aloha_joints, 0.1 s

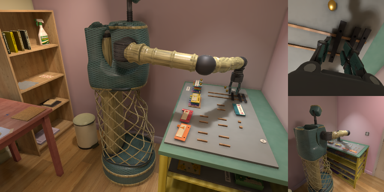R joints 86 14 84 72 -91 -82 -23, 867 69 64, 0 0 -100, 99 -16 0, 39. Torso joints 709. Base. Camera 470 -1342 632, -20 88 -43, 97 23 0
[1.510, 0.248, 1.463, 1.248, -1.585, -1.433, -0.401, 0.35, 0.709, 0.000, 0.000, 0.000]

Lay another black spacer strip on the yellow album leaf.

[1.503, 0.245, 1.455, 1.242, -1.587, -1.423, -0.400, 0.24, 0.709, 0.000, 0.000, 0.000]
